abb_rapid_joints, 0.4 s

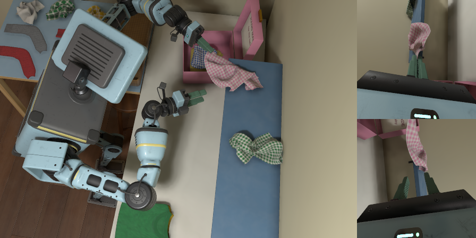R joints 123 19 -80 115 22 -68 -14, 560 82 1134, 84 52 -17, 15 8 99, 40. L joints 93 75 -41 117 89 -35 -85, 572 289 1150, 79 -58 -21, -16 13 -98, 2. Torso joints 367. Base. Camera 578 -639 2399, -7 43 -90, 99 13 -1
T_ROB_R: MoveAbsJ [122.5,18.7,-79.6,115.3,21.7,-67.7,-13.7], vmax, fine, tool0;
T_ROB_R: g_MoveTo 40.1;
T_ROB_L: MoveAbsJ [93.1,75.3,-41.2,117.4,88.6,-35.4,-84.7], vmax, fine, tool0;
T_ROB_L: g_MoveTo 1.6;
Set_torso [366.7];
Set_base [0.0,0.0,0.0];

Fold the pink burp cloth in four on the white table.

T_ROB_L: MoveAbsJ [94.4,76.2,-41.2,120.7,82.9,-38.1,-77.3], vmax, fine, tool0;
T_ROB_L: g_MoveTo 0.0;
